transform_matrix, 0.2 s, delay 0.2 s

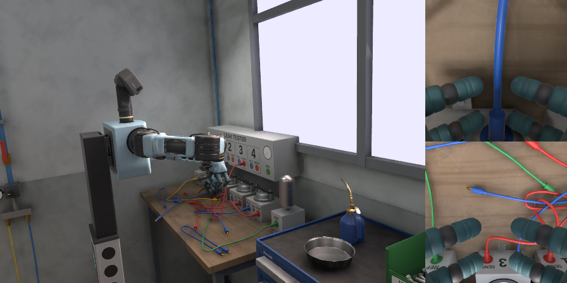R 399 -201 200, -1 0 -100, 1 100 0, 23, tips 18 -20 109, 19 20 109, -19 20 109, -19 -20 109. L 552 206 22, 0 0 -100, 0 100 0, 22, tips 19 20 109, 19 -18 108, -19 -18 109, -19 19 109. Base. Camera -234 -1498 674, 42 89 -17, 89 -44 -7
right matrix: -1.000 0.007 -0.011 0.399 0.007 1.000 -0.002 -0.201 0.011 -0.003 -1.000 0.200; gripper: 0.023; thumb: 0.018 -0.020 0.109; index: 0.019 0.020 0.109; middle: -0.019 0.020 0.109; ring: -0.019 -0.020 0.109
left matrix: -1.000 -0.004 0.004 0.552 -0.004 1.000 0.000 0.206 -0.004 0.000 -1.000 0.022; gripper: 0.022; thumb: 0.019 0.020 0.109; index: 0.019 -0.018 0.108; middle: -0.019 -0.018 0.109; ring: -0.019 0.019 0.109
base: 0.000 0.000 0.000

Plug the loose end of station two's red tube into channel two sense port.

right matrix: -1.000 0.007 -0.010 0.398 0.007 1.000 -0.002 -0.201 0.010 -0.002 -1.000 0.200; middle: -0.019 0.019 0.109
left matrix: -1.000 -0.030 0.001 0.525 -0.030 1.000 0.002 0.217 -0.001 0.002 -1.000 0.062; gripper: 0.024; index: 0.019 -0.020 0.109; middle: -0.019 -0.020 0.109; ring: -0.019 0.020 0.109
base: 0.000 0.000 0.001
